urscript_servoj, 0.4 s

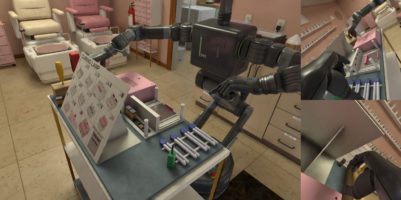R joints 85 57 -78 101 36 -60 57, 628 -301 145, 36 -10 -93, 93 -4 36, 40, tips 15 19 124, 24 74 125, 6 75 125, -10 40 66, -22 39 59. L joints 97 92 -85 113 142 -56 -59, 388 297 204, 17 -39 -91, -36 83 -42, 65, tips 15 9 124, 15 -99 126, 6 -43 74, -10 -40 66, -22 -39 60. Torso joints 242. Base. Camera 979 609 577, -53 -66 -53, -79 62 2
servoj([1.4792, 0.9925, -1.3595, 1.7688, 0.6268, -1.0486, 0.9993]) # right
rq_move(148) # right
set_thumb([0.015, 0.019, 0.124]) # right
set_index([0.024, 0.074, 0.125]) # right
set_middle([0.006, 0.075, 0.125]) # right
set_ring([-0.010, 0.040, 0.066]) # right
set_little([-0.022, 0.039, 0.059]) # right
servoj([1.6925, 1.6087, -1.4778, 1.9642, 2.4842, -0.9838, -1.0302]) # left
rq_move(83) # left
set_thumb([0.015, 0.009, 0.124]) # left
set_index([0.015, -0.099, 0.126]) # left
set_middle([0.006, -0.043, 0.074]) # left
set_ring([-0.010, -0.040, 0.066]) # left
set_little([-0.022, -0.039, 0.060]) # left
set_torso([0.242])
set_base([0.000, 0.000, 0.0000])

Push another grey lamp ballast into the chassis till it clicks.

servoj([1.4443, 0.9086, -1.3900, 1.4806, 0.5846, -0.7943, 0.9769]) # right
rq_move(149) # right
set_thumb([0.016, 0.019, 0.124]) # right
set_little([-0.021, 0.040, 0.058]) # right
servoj([1.6959, 1.6094, -1.4746, 1.9655, 2.4829, -0.9863, -1.0257]) # left
rq_move(84) # left
set_index([0.015, -0.102, 0.125]) # left
set_middle([0.006, -0.044, 0.073]) # left
set_little([-0.021, -0.039, 0.060]) # left
set_torso([0.240])
